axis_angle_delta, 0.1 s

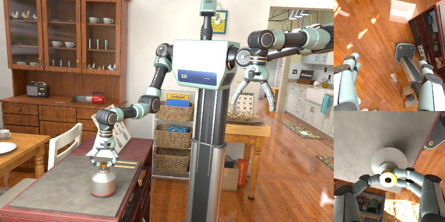R 566 -204 141, 4 -1 -100, -75 66 -3, 24, tips 0 -25 130, 12 16 131, -12 17 130. L 358 374 500, 0 0 -100, 0 -100 0, 126, tips 0 75 145, 12 -74 147, -12 -74 147. Base. Camera 1339 659 667, -81 -55 -21, -58 82 5

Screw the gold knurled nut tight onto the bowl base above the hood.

right position: 0.2 0.0 0.0; rotation: 0.06 0.28 -0.96 7.3; gripper: 0.9; thumb: 0.0 0.9 -0.5; index: 0.0 -0.6 -0.2; middle: 0.0 -0.6 -0.2
left position: 0.1 0.0 0.0
